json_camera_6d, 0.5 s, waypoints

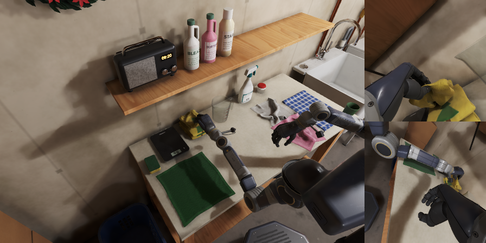R 506 114 1111, 5 69 72, -100 5 2, 26, tips 15 26 124, 21 67 125, 4 67 125, -13 68 122, -28 70 109. L 107 -10 1294, -39 -8 92, 34 91 22, 0, tips 15 -40 124, 22 -53 126, 3 -52 126, -12 -47 122, -28 -49 109. Base. Camera 1055, -5 -69 -72
{"right": {"position": [0.506, 0.114, 1.111], "rotation": [0.024, 0.720, -0.693, -0.998, 0.052, 0.019], "gripper": 0.026, "thumb": [0.015, 0.026, 0.124], "index": [0.021, 0.067, 0.125], "middle": [0.004, 0.067, 0.125], "ring": [-0.013, 0.068, 0.122], "little": [-0.028, 0.070, 0.109]}, "left": {"position": [0.107, -0.010, 1.294], "rotation": [0.852, -0.403, 0.333, 0.344, 0.912, 0.224], "gripper": 0.000, "thumb": [0.015, -0.040, 0.124], "index": [0.022, -0.053, 0.126], "middle": [0.003, -0.052, 0.126], "ring": [-0.012, -0.047, 0.122], "little": [-0.028, -0.049, 0.109]}, "base": [0.000, 0.000, 0.000]}

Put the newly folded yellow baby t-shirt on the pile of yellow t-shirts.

{"right": {"position": [0.506, 0.114, 1.111], "rotation": [0.024, 0.720, -0.693, -0.998, 0.052, 0.019], "gripper": 0.026, "thumb": [0.015, 0.026, 0.124], "index": [0.021, 0.067, 0.125], "middle": [0.004, 0.067, 0.125], "ring": [-0.013, 0.068, 0.122], "little": [-0.028, 0.070, 0.109]}, "left": {"position": [0.110, -0.001, 1.296], "rotation": [0.852, -0.405, 0.332, 0.347, 0.912, 0.221], "gripper": 0.000, "thumb": [0.019, -0.074, 0.107], "index": [0.019, -0.031, 0.116], "middle": [0.005, -0.041, 0.120], "ring": [-0.012, -0.047, 0.122], "little": [-0.028, -0.049, 0.109]}, "base": [0.000, 0.000, 0.000]}
